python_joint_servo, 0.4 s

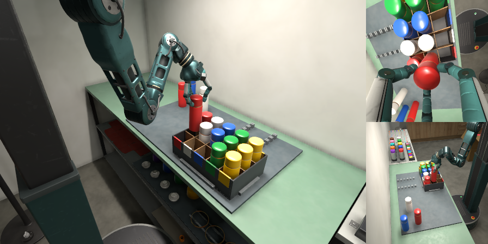R joints -24 13 126 -48 -109 -140, 438 51 266, 12 -11 -99, -70 70 -16, 48, tips 0 -31 152, 28 16 152, -28 16 152. Torso joints 755. Base. Camera -94 -522 632, 54 66 -52, 78 -63 0
arm.servo_j([-0.422, 0.231, 2.207, -0.845, -1.895, -2.447])
arm.gripper.move(0.048)
arm.move_thumb(0.000, -0.031, 0.152)
arm.move_index(0.028, 0.016, 0.152)
arm.move_middle(-0.028, 0.016, 0.152)
torso.move(0.755)
base.move(0.000, 0.000, 0.000)

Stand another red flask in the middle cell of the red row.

arm.servo_j([-0.415, 0.123, 2.075, -0.794, -1.734, -2.272])
arm.gripper.move(0.033)
arm.move_thumb(0.000, -0.017, 0.147)
arm.move_index(0.010, 0.006, 0.145)
arm.move_middle(-0.011, 0.007, 0.145)
